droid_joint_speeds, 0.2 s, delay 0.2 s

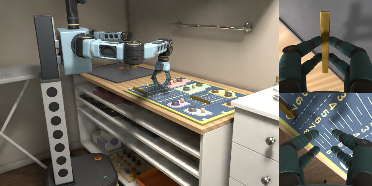R joints 84 55 -86 99 93 -92 73, 468 -240 83, -10 5 -99, 87 -47 -12, 22, tips 18 -19 131, 19 19 131, -19 19 131, -19 -19 131. L joints 79 67 -80 112 86 -92 -63, 440 283 84, 0 1 -100, 31 95 1, 7, tips 19 11 130, 19 -12 130, -19 -12 131, -19 11 131. Torso joints 593. Base. Camera -118 -1582 506, 31 90 -31, 94 -33 -4

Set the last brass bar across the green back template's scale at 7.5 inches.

[0.02, 0.00, 0.01, 0.00, 0.01, -0.02, 0.00, 0.80, 0.000, 0.000, 0.000, 0.000, 0.000, 0.000, 0.000, 0.000, 0.000, 0.000, 0.000, 0.000, 0.12, -0.81, -0.12, -0.18, 0.02, -0.07, 0.07, 1.00, 0.000, 0.000, 0.000, 0.000, 0.000, 0.000, 0.000, 0.000, 0.000, 0.000, 0.000, 0.000, -0.010, 0.000, 0.000, 0.00]
